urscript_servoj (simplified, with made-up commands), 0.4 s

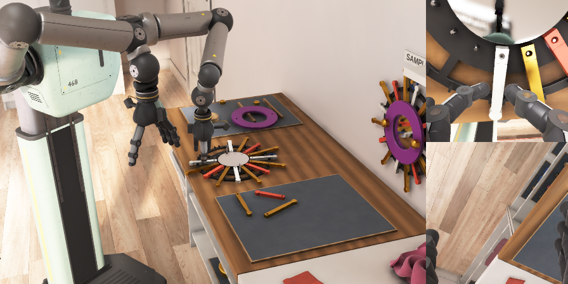R joints 126 20 -115 109 -68 28 87, 479 -74 269, 0 0 -100, 0 100 0, 126, tips 0 -75 145, 23 74 147, 0 74 147, -23 74 147. L joints 92 70 -122 133 -67 -17 -78, 316 316 29, -3 -1 -100, 69 -72 -1, 15, tips 0 18 144, 23 -78 145, 0 -16 146, -23 -79 144. Torso joints 710. Base. Camera 1490 -1001 939, -59 68 -43, 77 63 -4
right: servoj([2.1937, 0.3528, -2.0028, 1.9074, -1.1920, 0.4830, 1.5197])
right: rq_move(0)
right: set_thumb([0.000, -0.075, 0.145])
right: set_index([0.023, 0.074, 0.147])
right: set_middle([0.000, 0.074, 0.147])
right: set_ring([-0.023, 0.074, 0.147])
left: servoj([1.6035, 1.2227, -2.1249, 2.3146, -1.1683, -0.3053, -1.3604])
left: rq_move(224)
left: set_thumb([0.000, 0.018, 0.144])
left: set_index([0.023, -0.078, 0.145])
left: set_middle([0.000, -0.016, 0.146])
left: set_ring([-0.023, -0.079, 0.144])
set_torso([0.710])
set_base([0.000, 0.000, 0.0000])

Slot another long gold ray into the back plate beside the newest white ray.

right: servoj([2.1962, 0.3529, -2.0027, 1.9039, -1.1936, 0.4873, 1.5162])
left: servoj([1.6879, 1.1384, -2.0573, 2.3214, -1.2669, -0.2145, -1.0086])
left: rq_move(197)
left: set_thumb([0.000, 0.024, 0.144])
left: set_index([0.023, -0.101, 0.131])
left: set_middle([0.000, -0.023, 0.147])
left: set_ring([-0.023, -0.101, 0.131])
set_torso([0.708])
set_base([0.000, 0.000, 0.0001])
